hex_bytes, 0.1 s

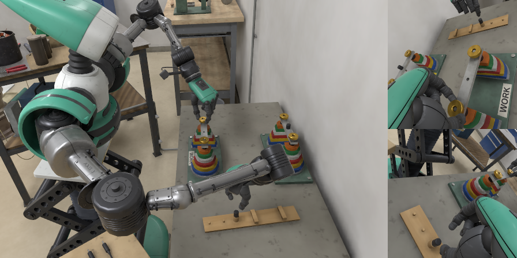R 83 627 578, 0 100 0, -58 0 81, 15, tips 15 26 124, 15 68 125, 6 43 74, -10 40 66, -21 39 59. L 5 570 909, -2 100 0, -71 -2 71, 12, tips 18 -27 124, 15 -64 125, 7 -45 63, -9 -41 57, -21 -41 52. Base. Camera 1531, -3 56 83, 100 5 0

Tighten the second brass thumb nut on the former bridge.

800800800800800800D668008008008008008008008008008008008008008008008008008007FD8019F4FE9800800800800800800800800800800800800800800800800800800
